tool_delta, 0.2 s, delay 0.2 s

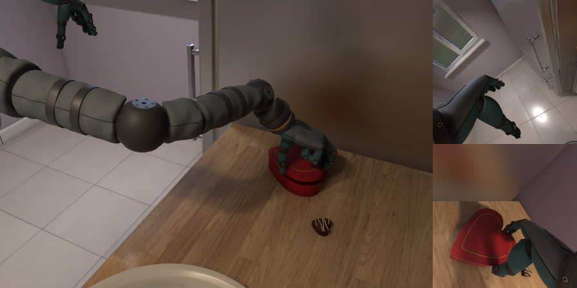R 193 524 686, 7 100 -2, 99 -7 13, 81, tips 15 1 124, 24 96 125, 6 98 125, -10 42 56, -22 41 51. L -365 331 987, 0 100 0, -45 0 -89, 96, tips 15 12 123, 21 -106 124, 4 -106 125, -13 -107 122, -28 -104 102. Camera 1492, 0 56 83, 100 0 0

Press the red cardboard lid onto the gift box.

R499501510499500499485t501518500i499491501m500492500r500500500l500500500 L500500500500500500500
